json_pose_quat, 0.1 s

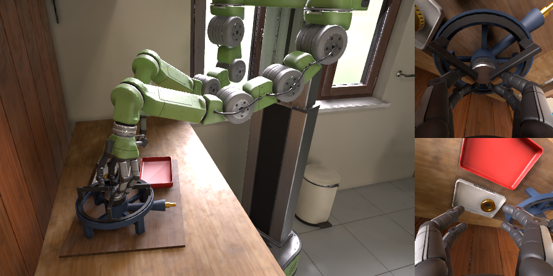R 557 -189 156, 32 -6 -95, 20 98 1, 68, tips 18 -42 147, 18 42 147, -18 42 147, -18 -42 147. L 700 -21 116, 31 5 -95, -15 99 1, 43, tips 17 29 146, 18 -30 147, -18 -31 147, -18 29 146. Base. Camera 971 590 582, -64 -63 -44, -71 70 4
{"right": {"position": [0.557, -0.189, 0.156], "rotation": [0.164, 0.100, 0.981, -0.014], "gripper": 0.068, "thumb": [0.018, -0.042, 0.147], "index": [0.018, 0.042, 0.147], "middle": [-0.018, 0.042, 0.147], "ring": [-0.018, -0.042, 0.147]}, "left": {"position": [0.700, -0.021, 0.116], "rotation": [0.156, -0.076, 0.985, 0.016], "gripper": 0.043, "thumb": [0.017, 0.029, 0.146], "index": [0.018, -0.030, 0.147], "middle": [-0.018, -0.031, 0.147], "ring": [-0.018, 0.029, 0.146]}, "base": [0.000, 0.000, 0.000]}

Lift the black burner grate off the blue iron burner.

{"right": {"gripper": 0.069, "thumb": [0.018, -0.043, 0.147], "middle": [-0.018, 0.041, 0.147], "ring": [-0.018, -0.041, 0.147]}, "left": {"position": [0.700, -0.021, 0.135], "rotation": [0.154, -0.077, 0.985, 0.016], "gripper": 0.028, "thumb": [0.019, -0.001, 0.133], "index": [0.018, 0.014, 0.124], "middle": [-0.018, 0.014, 0.124], "ring": [-0.018, -0.014, 0.124]}}
